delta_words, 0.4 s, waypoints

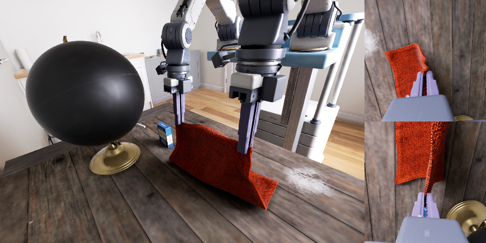R -32 251 490, -7 100 -6, -77 -9 -63, 4. L 103 202 267, -7 100 -6, -77 -9 -63, 5. Camera 381, -4 46 88, 100 9 0

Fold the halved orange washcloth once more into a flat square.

R left 4 down 4 near 3 tipnear 1 tipleft 1 close 3 L left 35 down 47 near 26 tipnear 6 tipleft 7 close 5
